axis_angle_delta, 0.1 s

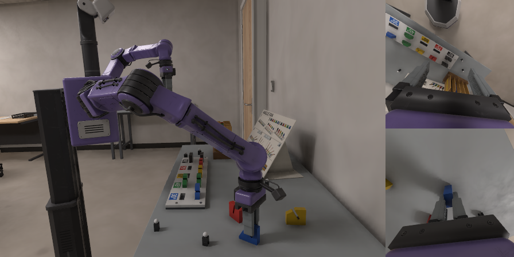R 463 -552 41, 0 0 -100, -82 -58 0, 18. L 386 175 408, 0 0 -100, 0 100 0, 94. Base. Camera 130 -1172 472, 27 95 -19, 96 -28 -5

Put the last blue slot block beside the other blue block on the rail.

right position: 0.0 0.0 0.3; rotation: 0.31 0.95 0.05 0.1; gripper: 0.0
left position: 0.0 0.0 0.0
base: 0.0 0.0 0.0
